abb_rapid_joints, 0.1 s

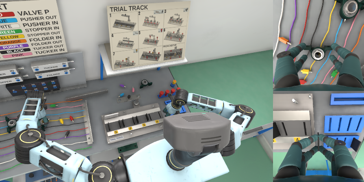R joints 39 68 -64 125 -117 83 -35, 355 -249 66, -1 0 -100, 0 -100 0, 0, tips 18 -7 129, 19 6 130, -19 7 131, -19 -7 130. L joints 87 55 -117 62 -88 68 31, 506 495 55, -8 19 -98, 93 37 0, 64, tips 19 40 131, 19 -40 131, -19 -40 131, -19 40 131. Torso joints 792. Base. Camera -3 254 1107, 46 -29 -84, -30 -94 15
T_ROB_R: MoveAbsJ [39.0,67.5,-63.7,125.1,-117.2,83.0,-35.1], vmax, fine, tool0;
T_ROB_R: g_MoveTo 0.0;
T_ROB_R: Set_thumb [18.2,-6.8,129.4];
T_ROB_R: Set_index [18.6,6.4,130.4];
T_ROB_R: Set_middle [-18.6,6.7,130.6];
T_ROB_R: Set_ring [-18.6,-6.5,130.3];
T_ROB_L: MoveAbsJ [86.5,55.0,-117.4,62.2,-88.3,68.2,31.2], vmax, fine, tool0;
T_ROB_L: g_MoveTo 63.5;
T_ROB_L: Set_thumb [18.6,40.0,131.2];
T_ROB_L: Set_index [18.6,-39.8,131.3];
T_ROB_L: Set_middle [-18.6,-39.8,131.3];
T_ROB_L: Set_ring [-18.6,39.8,130.8];
Set_torso [792.1];
Set_base [0.0,0.0,0.0];

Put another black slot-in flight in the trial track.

T_ROB_R: MoveAbsJ [43.3,54.1,-66.9,120.7,-120.6,89.2,-28.6], vmax, fine, tool0;
T_ROB_R: Set_thumb [18.2,16.3,114.5];
T_ROB_R: Set_index [18.6,-29.9,101.0];
T_ROB_R: Set_middle [-18.6,-30.3,100.5];
T_ROB_R: Set_ring [-18.6,29.5,101.0];
T_ROB_L: MoveAbsJ [86.5,55.0,-117.4,62.1,-88.3,68.1,31.2], vmax, fine, tool0;
T_ROB_L: g_MoveTo 63.8;
T_ROB_L: Set_thumb [18.6,39.9,130.8];
T_ROB_L: Set_index [18.6,-40.1,130.9];
T_ROB_L: Set_middle [-18.6,-40.1,130.9];
T_ROB_L: Set_ring [-18.6,40.4,130.6];
Set_base [-0.1,0.1,0.0];
